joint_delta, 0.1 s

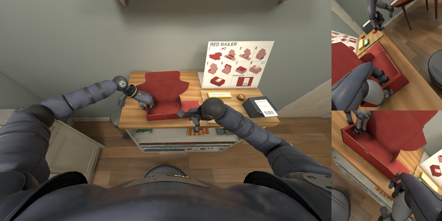R joints 29 38 -48 135 35 -106 57, 365 -137 976, -29 -4 -96, 95 11 -29, 32, tips 16 15 108, 16 79 109, 6 44 75, -10 40 66, -21 39 60. L joints 61 42 -79 91 98 -57 -51, 492 111 929, -4 0 -100, -1 100 0, 3, tips 15 -36 124, 20 -54 124, 6 -53 124, -10 -41 57, -22 -41 51. Torso joints 798. Base. Head 0 57. Camera 120 0 1495, 54 0 -84, 0 -100 0

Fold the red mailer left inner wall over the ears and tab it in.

R505508499500517482563501t500500500i500500500m500500500r500500500l500501500 L500500500500499500501497t507459477i499518491m498521487r499499499l500500499 B500500500
